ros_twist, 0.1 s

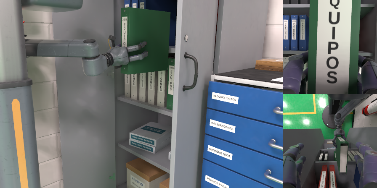R 356 -107 1448, 0 0 -100, 0 100 0, 151, tips 22 -87 176, 22 87 176, -22 87 176, -22 -87 176. L 465 -5 1110, 97 4 24, 4 -100 0, 49, tips 21 39 175, 22 -29 176, -22 -29 175, -22 39 175. Camera -326 -885 1164, 66 71 -23, 74 -68 1

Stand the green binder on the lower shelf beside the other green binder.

right_twist: {linear: {x: 0.000, y: 0.000, z: 0.000}, angular: {x: 0.00, y: 0.00, z: 0.00}}
right_gripper: {position: 0.151}
right_thumb: {thumb_x: 0.000, thumb_y: 0.000, thumb_z: 0.000}
right_index: {index_x: 0.000, index_y: 0.000, index_z: 0.000}
right_middle: {middle_x: 0.000, middle_y: 0.000, middle_z: 0.000}
right_ring: {ring_x: 0.000, ring_y: 0.000, ring_z: 0.000}
left_twist: {linear: {x: -0.001, y: -0.005, z: -0.023}, angular: {x: 0.01, y: 0.01, z: -0.04}}
left_gripper: {position: 0.035}
left_thumb: {thumb_x: 0.000, thumb_y: 0.000, thumb_z: 0.000}
left_index: {index_x: 0.000, index_y: 0.000, index_z: 0.000}
left_middle: {middle_x: 0.000, middle_y: 0.000, middle_z: 0.000}
left_ring: {ring_x: 0.000, ring_y: 0.000, ring_z: 0.000}
